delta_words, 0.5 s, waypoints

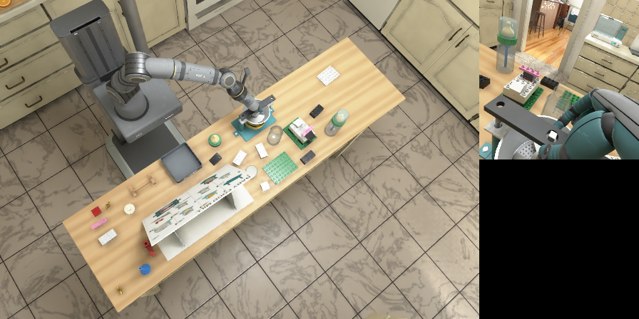R 162 1348 683, 33 91 26, 59 2 -81, 12, tips 13 23 105, 13 57 105, 6 37 53. Base. Camera 1500, 6 95 32, 100 -7 0

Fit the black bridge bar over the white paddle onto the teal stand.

R down 7 close 12t501509498i501491498m500500500 B500500500
